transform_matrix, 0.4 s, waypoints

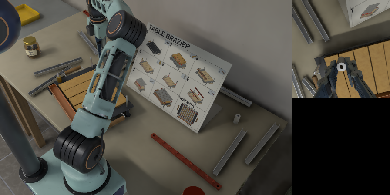R 442 404 180, -1 -1 -100, -20 -98 1, 20. Base. Camera -160 -428 963, 51 47 -72, 68 -73 1
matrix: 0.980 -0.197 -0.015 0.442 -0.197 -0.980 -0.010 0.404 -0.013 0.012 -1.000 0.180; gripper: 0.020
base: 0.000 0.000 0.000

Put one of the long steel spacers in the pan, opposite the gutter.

matrix: 0.980 -0.197 -0.008 0.440 -0.197 -0.980 -0.003 0.493 -0.007 0.005 -1.000 0.186; gripper: 0.009
